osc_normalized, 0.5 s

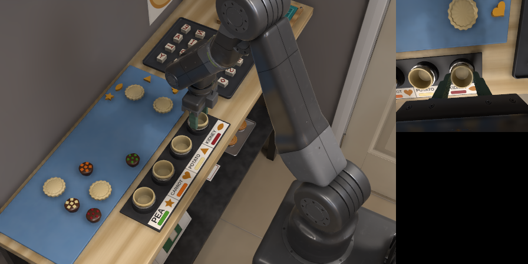R 469 -178 46, 3 0 -100, -1 -100 0, 47. Base. Camera 13 663 1226, 29 -54 -79, -88 -48 0

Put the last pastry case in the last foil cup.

[0.002, 0.002, -0.029, -0.001, -0.007, 0.000, -0.20, 0.000, 0.000, 0.000]
